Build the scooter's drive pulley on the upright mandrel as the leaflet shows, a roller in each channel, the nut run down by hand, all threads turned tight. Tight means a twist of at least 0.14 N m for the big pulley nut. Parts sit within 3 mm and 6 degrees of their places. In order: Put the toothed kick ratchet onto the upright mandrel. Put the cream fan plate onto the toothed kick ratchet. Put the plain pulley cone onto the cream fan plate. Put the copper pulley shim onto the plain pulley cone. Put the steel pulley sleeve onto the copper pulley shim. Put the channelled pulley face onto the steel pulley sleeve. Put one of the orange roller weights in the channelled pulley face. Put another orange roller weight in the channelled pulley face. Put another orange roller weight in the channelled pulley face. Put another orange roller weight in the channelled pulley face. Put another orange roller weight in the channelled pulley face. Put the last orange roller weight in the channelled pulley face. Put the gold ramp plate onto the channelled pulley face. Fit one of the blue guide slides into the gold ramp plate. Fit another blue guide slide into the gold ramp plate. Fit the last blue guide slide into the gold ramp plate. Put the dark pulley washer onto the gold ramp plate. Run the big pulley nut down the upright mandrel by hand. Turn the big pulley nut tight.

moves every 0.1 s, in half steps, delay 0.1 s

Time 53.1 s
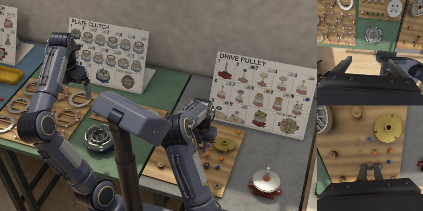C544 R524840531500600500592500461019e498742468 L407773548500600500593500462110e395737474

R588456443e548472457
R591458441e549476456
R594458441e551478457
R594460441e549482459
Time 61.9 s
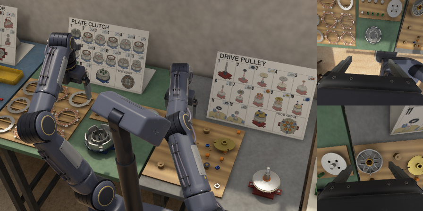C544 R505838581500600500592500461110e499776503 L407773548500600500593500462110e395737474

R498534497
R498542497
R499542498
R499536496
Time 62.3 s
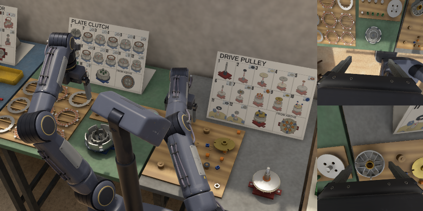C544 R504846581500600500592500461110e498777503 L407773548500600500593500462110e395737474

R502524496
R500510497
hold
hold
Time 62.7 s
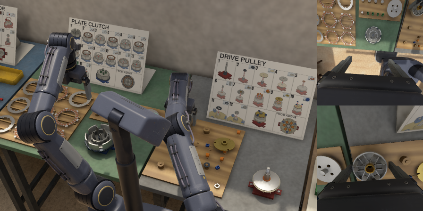C544 R504850581500600500592500461110e497778504 L407773548500600500593500462110e395737474

R502498499500500500460
R502498499500500500460
R502498496500500500460
R500498497500500500460
R500498497500500500490
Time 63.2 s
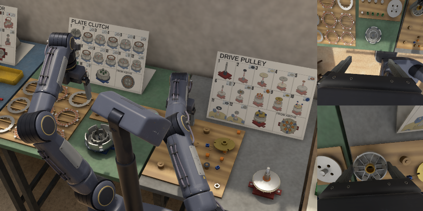C544 R504850581500600500592500461096e497779504 L407773548500600500593500462110e395737474

R500498497500500500490
R500498497500500500490
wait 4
R503482498
R505464493
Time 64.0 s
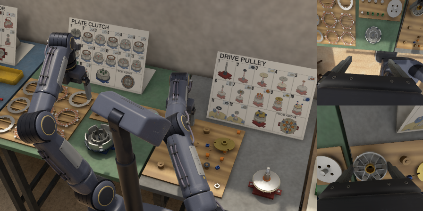C544 R504850581500600500592500461096e497779504 L407773548500600500593500462110e395737474

R521450475
R540448453
R558452434e501428453
R569458423e503426446
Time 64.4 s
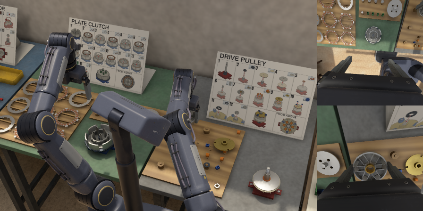C544 R510841575500600500592500461096e498771500 L407773548500600500593500462110e395737474

R574464419e512432447
R574466416e518436445
R572468417e522444447
R575470415e526448446
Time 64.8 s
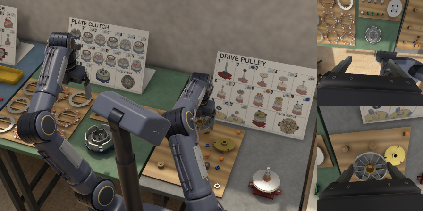C544 R525834558500600500592500461096e500755488 L407773548500600500593500462110e395737474

R574472416e530452448
R575472415e532456447
R575472415e535460447
R575474415500498500500e536464449
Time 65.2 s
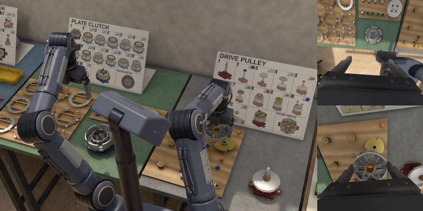C544 R540828541500600500592500461096e506745476 L407773548500600500593500462110e395737474

R577476416
R575478418
R575478415499500498500
R574478416
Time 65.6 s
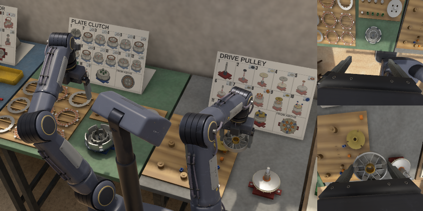C544 R556824523500600501593500462096e514737464 L407773548500600500593500462110e395737474

R574480416
R575482415e539486449
R569486423e532492457
R559492433
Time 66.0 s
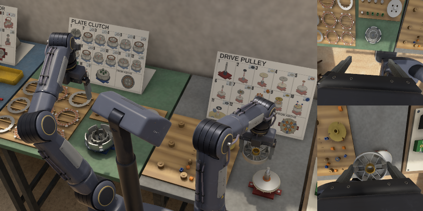C544 R571820505500600500593500462096e523733451 L407773548500600500593500462110e395737474

R546498448
R531502462
R515502480
hold
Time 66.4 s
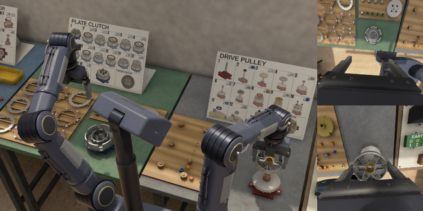C544 R580821495500600500593500462096e529732444 L407773548500600500593500462110e395737474

hold
hold
hold
hold
R499498498
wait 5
R499512498
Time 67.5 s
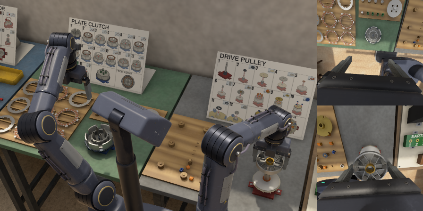C544 R580821496500600500593500462096e529732444 L407773548500600500593500462110e395737474

R499528498
R500534497
R500530497
R499530498
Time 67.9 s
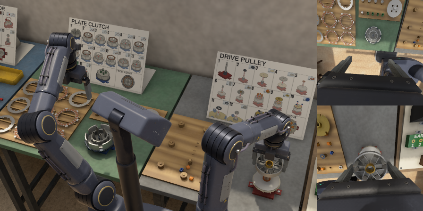C544 R580826496500600500593500462096e529733447 L407773548500600500593500462110e395737474

R498532497
R500528497
R500524497
R500526497
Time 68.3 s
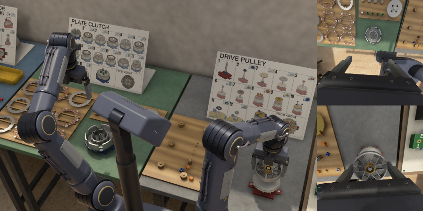C544 R580833496500600500593500462096e530733451 L407773548500600500593500462110e395737474

R500530497
R499526498
R499518498
hold
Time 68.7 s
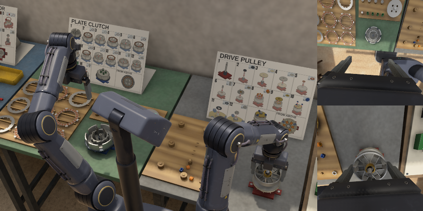C544 R580839496500600500593500462096e531735455 L407773548500600500593500462110e395737474

R500500497
hold
hold
R499500498498500501510
hold
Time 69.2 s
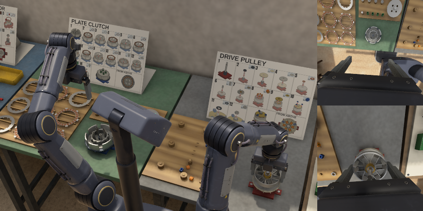C544 R580840495500600500593500462096e532735455 L407773548500600500593500462110e395737474

hold
R500500497
hold
hold
hold
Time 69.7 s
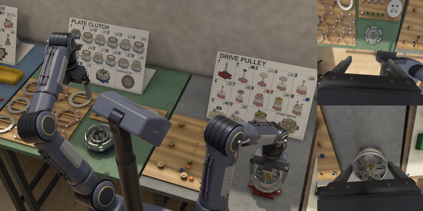C544 R580840495500600499593500462106e532735456 L407773548500600500593500462110e395737474

R499482498e492496493
R499462498e489492480
R499438498e489488463
R494424502500500500460e488488456
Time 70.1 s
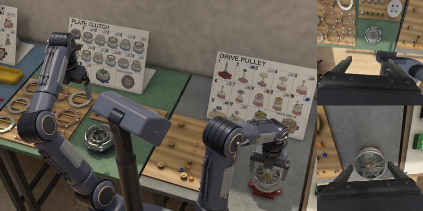C544 R580835495500600499593500462106e531734454 L407773548500600500593500462110e395737474

R474434525500500500460e479492476
R449458548500500500460e468498505
R431492565500500500460e459506532
R425518570500500500460e457510549
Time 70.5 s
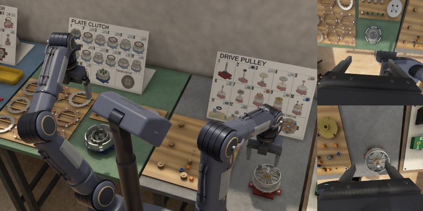C544 R573824503500600500593500462081e526733449 L407773548500600500593500462110e395737474

R428536570500500500460e459516558
R431544567501500502467e463520560
R431552565
R433554561
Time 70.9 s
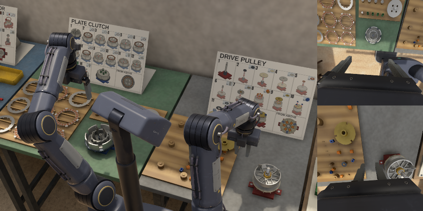C544 R557832518500600499593500462026e517736461 L407773548500600500593500462110e395737474

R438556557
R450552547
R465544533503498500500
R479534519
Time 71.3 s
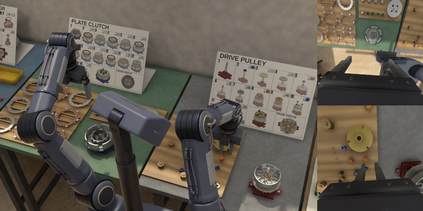C544 R545844529500600499593500462026e511742473 L407773548500600500593500462110e395737474

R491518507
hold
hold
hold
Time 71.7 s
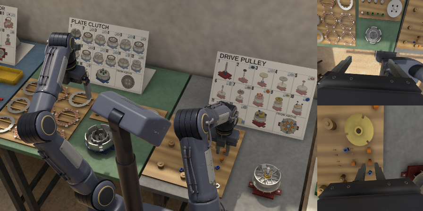C544 R543847531500600500593500463026e510744476 L407773548500600500593500462110e395737474

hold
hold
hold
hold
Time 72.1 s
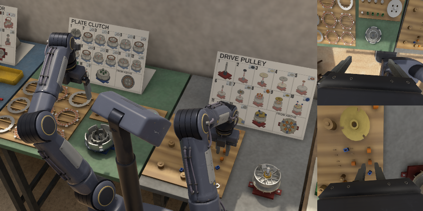C544 R543847531500600500593500463026e510744476 L407773548500600500593500462110e395737474

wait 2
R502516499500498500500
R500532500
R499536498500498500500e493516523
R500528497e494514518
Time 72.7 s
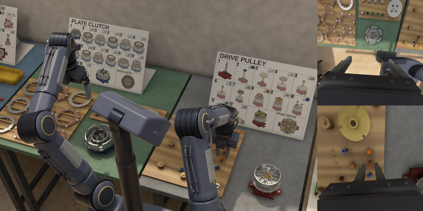C544 R543851532500600500593500464026e510745478 L407773548500600500593500462110e395737474

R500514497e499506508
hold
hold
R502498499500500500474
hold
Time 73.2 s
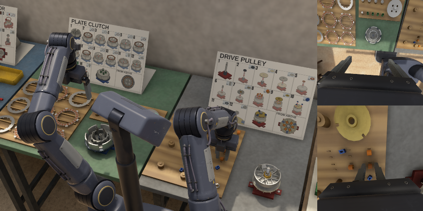C544 R543854531500600500593500464026e510747480 L407773548500600500593500462110e395737474

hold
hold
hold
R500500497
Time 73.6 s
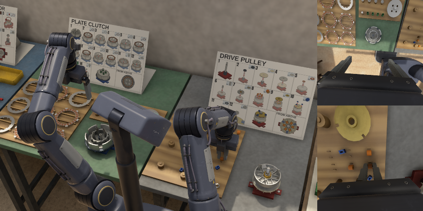C544 R543854532500600500593500464013e510747480 L407773548500600500593500462110e395737474

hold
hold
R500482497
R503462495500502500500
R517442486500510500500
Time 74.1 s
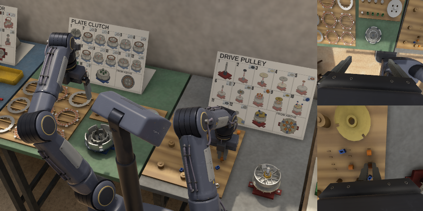C544 R543853532500600500593500464012e510746480 L407773548500600500593500462110e395737474

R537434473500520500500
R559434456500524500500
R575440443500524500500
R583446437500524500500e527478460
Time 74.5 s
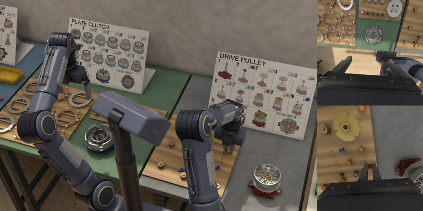C544 R550840526500600500588500453012e512741471 L407773548500600500593500462110e395737474

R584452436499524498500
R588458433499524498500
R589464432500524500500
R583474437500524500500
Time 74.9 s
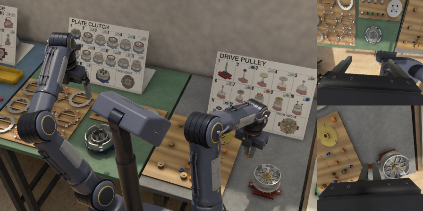C544 R568830513500600500579500438012e519736463 L407773548500600500593500462110e395737474

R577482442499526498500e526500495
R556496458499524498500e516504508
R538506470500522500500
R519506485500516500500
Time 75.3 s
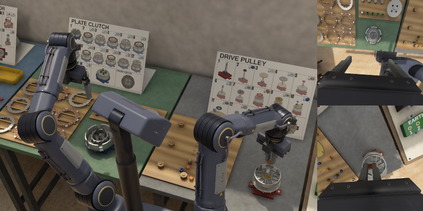C544 R584826502500600500566500425012e525736460 L407773548500600500593500462110e395737474

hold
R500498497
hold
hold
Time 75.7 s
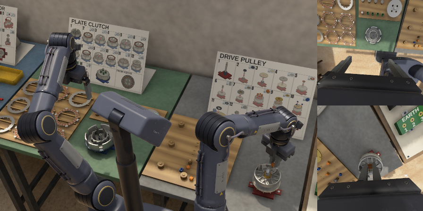C544 R586827500500600500561500421012e526736461 L407773548500600500593500462110e395737474

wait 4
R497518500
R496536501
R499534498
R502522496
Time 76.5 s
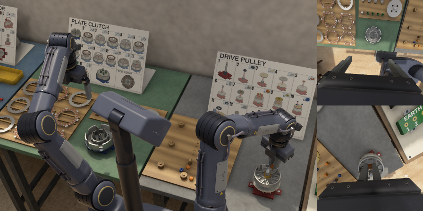C544 R586831500500600500561500421012e527737463 L407773548500600500593500462110e395737474

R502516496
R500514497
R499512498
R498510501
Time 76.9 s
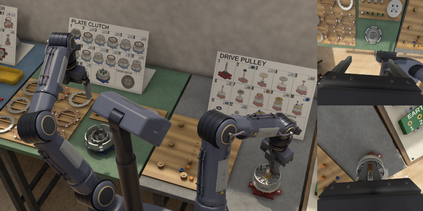C544 R586835500500600500561500421012e528738464 L407773548500600500593500462110e395737474

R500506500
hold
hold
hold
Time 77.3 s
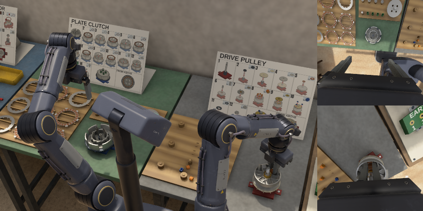C544 R586836500500600500561500421012e528738465 L407773548500600500593500462110e395737474

R500500497500500500510
R500500497500500500503
hold
hold
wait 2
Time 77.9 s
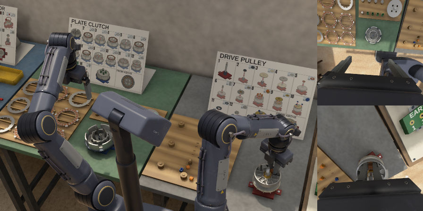C544 R586837500500600500561500421015e528738465 L407773548500600500593500462110e395737474

R499498498
hold
hold
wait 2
R499482498
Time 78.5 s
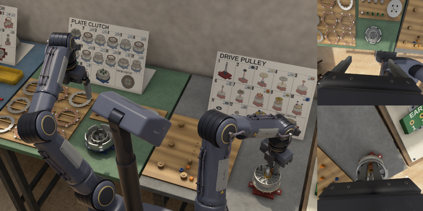C544 R586836500500600500561500421015e528738465 L407773548500600500593500462110e395737474

R500462500
R500438500e485490478
R496426508500498500511e484490480
R486448544500490500500e486502508
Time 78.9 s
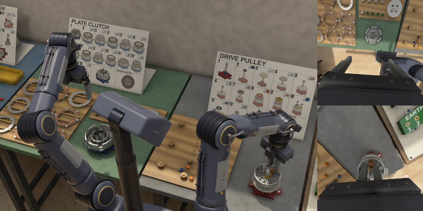C544 R586829500500600500561500421015e526737462 L407773548500600500593500462110e395737474

R473484582500484500500
R467512603500480500500
R467524603500480500500
R470532600500480500500
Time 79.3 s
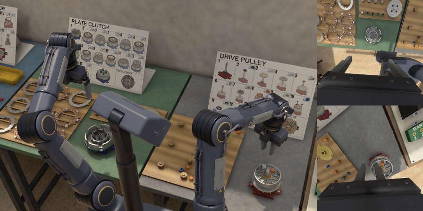C544 R581824515500600500569500427026e524739468 L407773548500600500593500462110e395737474

R468536602501478502500
R468538602501478502500e496550569
R469540599503478500500
R469542596502478499500
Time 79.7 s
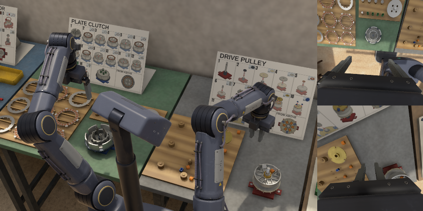C544 R574831537500600499579500439026e524748483 L407773548500600500593500462110e395737474

R470542595502480499500
R473544588503480500500
R477544574503480500500
R483538556501478502500
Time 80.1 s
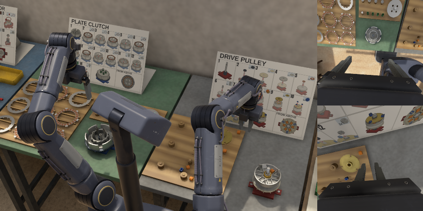C544 R568840557500600499588499452026e525761496 L407773548500600500593500462110e395737474

R490530536501480502500
R497516515502488499500
R500504503502494499500
hold
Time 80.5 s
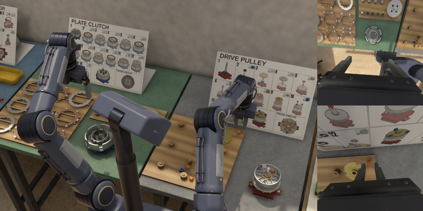C544 R566847566500600499593500463026e527768501 L407773548500600500593500462110e395737474

hold
hold
hold
R502498496
hold
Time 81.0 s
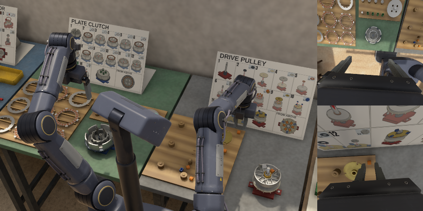C544 R566847566500600500593500464026e527768501 L407773548500600500593500462110e395737474

hold
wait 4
R497516500500494500500
R494534499500490500500
R496538498500492500500
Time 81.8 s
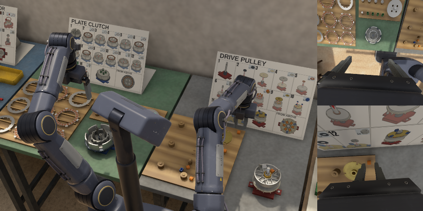C544 R565848566500600500594500466026e527768501 L407773548500600500593500462110e395737474

R499526498e495512509
R500512500e495510507
R499504498
hold
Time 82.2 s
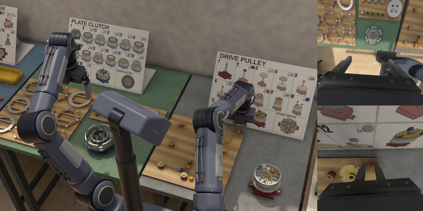C544 R565854566500600500595500469026e526771503 L407773548500600500593500462110e395737474

R500498497501500502474
hold
R502498499500500500500
hold
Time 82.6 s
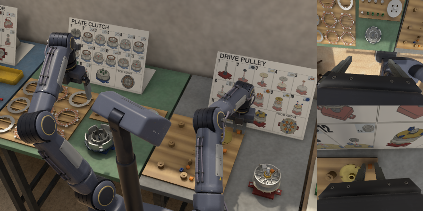C544 R565854566500600500595500469022e526771503 L407773548500600500593500462110e395737474

hold
hold
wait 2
R500482497
R502464493
